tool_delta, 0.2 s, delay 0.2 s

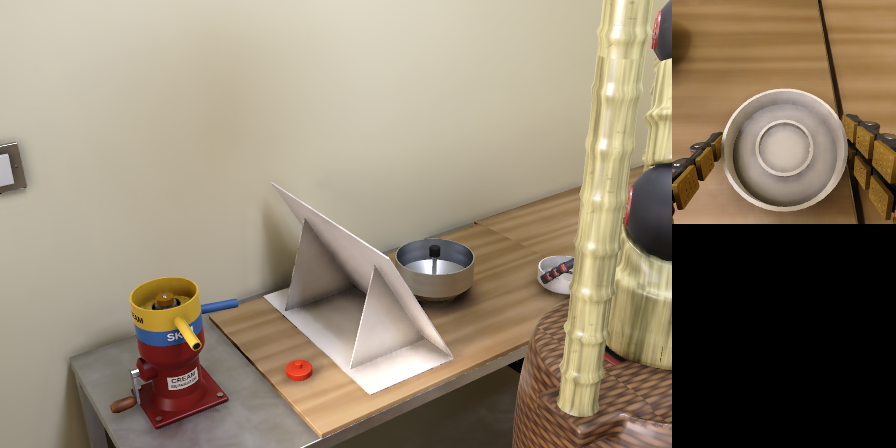R 478 829 1484, -39 71 58, 83 0 56, 114. Camera 1656, -1 43 90, 100 3 0

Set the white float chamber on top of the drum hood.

R558438462505500494494
